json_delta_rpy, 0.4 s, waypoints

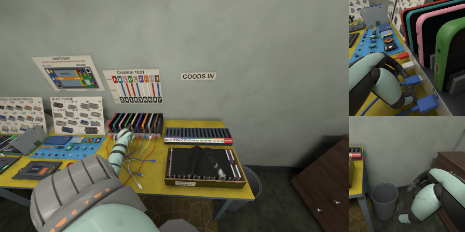R 379 -286 1015, 2 57 -82, 100 -3 0, 14, tips 14 21 91, 14 58 92, 6 37 62. L 222 758 822, 39 41 -82, 69 -72 -3, 5, tips 13 -27 92, 15 -50 93, 5 -38 52. Base. Head 43 35. Camera 82 59 1462, 56 56 -61, 69 -73 -4

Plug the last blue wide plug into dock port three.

{"right": {"position": {"x": 0.8, "y": 1.3, "z": 0.1}, "thumb": {"thumb_x": -0.1, "thumb_y": 0.1, "thumb_z": 0.0}, "index": {"index_x": 0.0, "index_y": 0.7, "index_z": 0.0}, "middle": {"middle_x": 0.0, "middle_y": 0.0, "middle_z": 0.1}}, "left": {"position": {"x": -4.5, "y": -3.8, "z": -1.5}, "rotation": {"roll": -0.1, "pitch": -0.6, "yaw": -0.7}, "grip": 0.10, "thumb": {"thumb_x": 0.1, "thumb_y": 3.3, "thumb_z": -0.2}, "index": {"index_x": -0.3, "index_y": -2.1, "index_z": 0.1}, "middle": {"middle_x": 0.0, "middle_y": 0.0, "middle_z": -0.1}}, "base": {"forward": -0.1, "left": 0.1, "turn_left": 0.0}}
